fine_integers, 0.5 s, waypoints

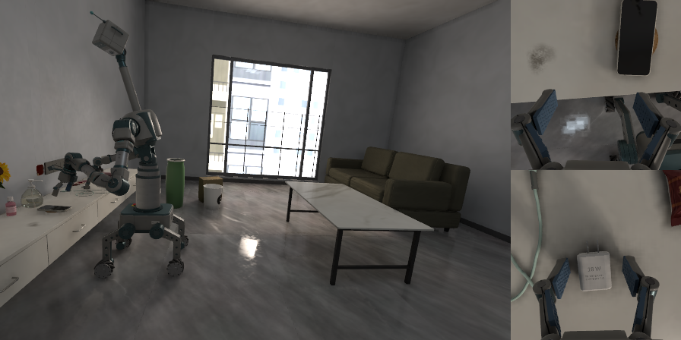R 543 -349 -3, 35 12 -93, 34 -94 1, 69. L 413 266 118, 34 -5 -94, -14 -99 0, 96. Base. Camera -392 1847 591, -18 -97 -17, -98 17 8
54306,-34870,-294,-29822,-5255,-5748,6945,41257,26571,11823,30626,-2087,5497,9556,0,0,0

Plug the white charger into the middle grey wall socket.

54314,-34791,-286,-29793,-5283,-5804,3011,41223,26531,11799,30618,-2046,5529,9556,42,-7,1
